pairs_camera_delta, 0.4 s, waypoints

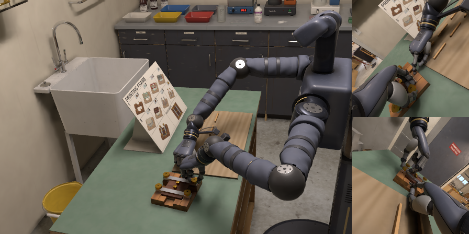R 45 229 1550, -5 98 19, -39 15 -91, 0, tips 33 78 94, 29 110 121, 5 40 64, -10 37 59, -22 38 54. L 71 233 1421, 8 86 50, 79 25 -56, 16, tips 16 -31 124, 24 -61 125, 6 -63 125, -10 -40 63, -21 -39 57. Base. Camera 966, -8 -86 -50

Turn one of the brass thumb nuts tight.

R: position x=+2 y=+13 z=+11 rotation rx=+3.2 ry=+0.1 rz=-0.9 thumb thumb_x=+0 thumb_y=+0 thumb_z=+0 index index_x=-4 index_y=-29 index_z=+5 middle middle_x=+0 middle_y=+0 middle_z=+0 ring ring_x=+0 ring_y=+0 ring_z=+0 little little_x=+0 little_y=+0 little_z=+0 | L: position x=-3 y=+3 z=+0 rotation rx=+1.6 ry=+20.7 rz=+11.4 grip=-16 thumb thumb_x=+2 thumb_y=-28 thumb_z=-11 index index_x=-2 index_y=+13 index_z=-4 middle middle_x=-1 middle_y=+15 middle_z=-6 ring ring_x=+0 ring_y=+0 ring_z=-5 little little_x=+1 little_y=+0 little_z=-3 | base forward=+0 left=+0 turn_left=+0.0
